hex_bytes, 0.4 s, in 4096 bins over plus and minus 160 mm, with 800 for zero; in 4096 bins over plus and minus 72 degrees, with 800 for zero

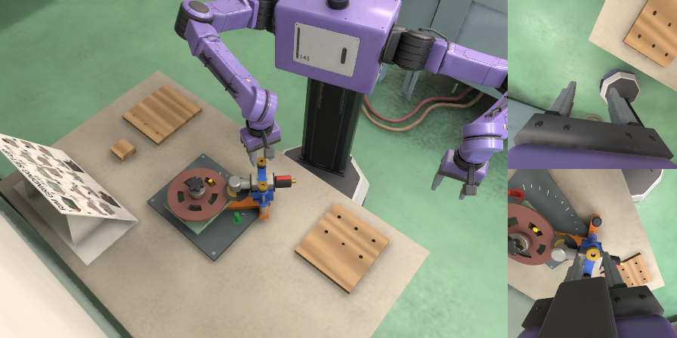R -18 934 681, 0 100 0, 91 0 42, 38. L 468 943 574, 0 100 0, -91 0 42, 59. Base. Camera 1965, -3 82 57, 100 4 0

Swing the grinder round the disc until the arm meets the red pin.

81980B8BC8047FE7BB9758008008008008008005EC800800800
